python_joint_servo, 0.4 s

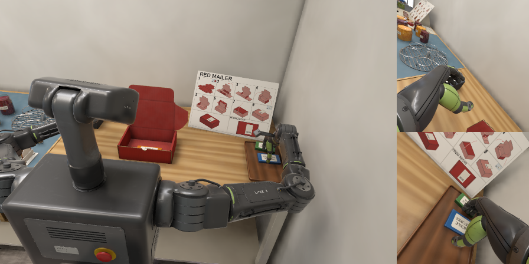R joints 64 69 -58 69 81 -56 -4, 558 -535 865, 1 -1 -100, 100 0 1, 75, tips 15 2 124, 21 92 125, 4 92 125, -12 93 121, -27 93 108. L joints 68 44 -68 101 8 -76 149, 668 239 981, 85 -32 -43, -36 -93 -1, 60, tips 15 -9 125, 21 -84 125, 4 -85 125, -12 -85 122, -27 -87 109. Torso joints 337. Base. Camera -355 -233 1587, 82 1 -57, 7 -100 7
right.servo_j([1.111, 1.212, -1.013, 1.204, 1.412, -0.974, -0.065])
right.gripper.move(0.075)
right.move_thumb(0.015, 0.002, 0.124)
right.move_index(0.021, 0.092, 0.125)
right.move_middle(0.004, 0.092, 0.125)
right.move_ring(-0.012, 0.093, 0.121)
right.move_little(-0.027, 0.093, 0.108)
left.servo_j([1.182, 0.765, -1.181, 1.758, 0.146, -1.330, 2.593])
left.gripper.move(0.060)
left.move_thumb(0.015, -0.009, 0.125)
left.move_index(0.021, -0.084, 0.125)
left.move_middle(0.004, -0.085, 0.125)
left.move_ring(-0.012, -0.085, 0.122)
left.move_little(-0.027, -0.087, 0.109)
torso.move(0.337)
base.move(0.000, 0.000, 0.000)

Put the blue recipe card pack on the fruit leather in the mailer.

right.servo_j([1.058, 1.204, -1.017, 1.193, 1.416, -0.912, -0.071])
right.gripper.move(0.049)
right.move_thumb(0.015, 0.016, 0.124)
right.move_index(0.021, 0.079, 0.125)
right.move_middle(0.004, 0.079, 0.125)
right.move_ring(-0.012, 0.079, 0.122)
right.move_little(-0.027, 0.077, 0.109)
left.move_middle(0.004, -0.084, 0.125)
